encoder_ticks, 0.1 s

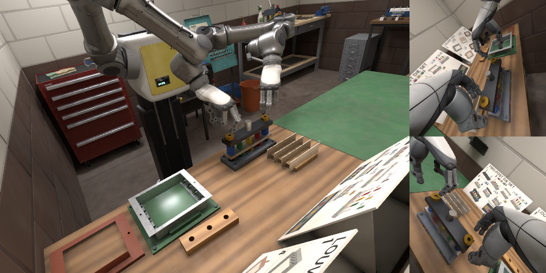R joints 130 42 -126 114 -109 32 -89, 556 -43 164, 0 0 -100, 94 33 0, 48, tips 13 19 134, 25 84 135, 7 83 136, -11 43 67. L joints 67 73 -65 133 71 -53 31, 558 160 158, 0 0 -100, -64 77 0, 48, tips 13 -18 134, 26 -82 136, 7 -83 135, -11 -43 68. Torso joints 712. Base. Camera 1066 -432 534, -73 44 -53, 58 80 -13
3525,2530,609,3345,811,2412,1032,48,13,19,134,25,84,135,7,83,136,-11,43,67,2812,2879,1312,3564,2856,1444,2399,48,13,-18,134,26,-82,136,7,-83,135,-11,-43,68,712,0,0,2048

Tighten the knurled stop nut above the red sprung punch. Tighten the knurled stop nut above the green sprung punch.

3559,2607,605,3409,830,2437,1006,58,12,14,134,25,87,136,7,89,136,-11,43,71,2809,2949,1336,3627,2837,1411,2510,59,12,-13,134,26,-88,136,7,-89,135,-11,-43,70,712,0,0,2048
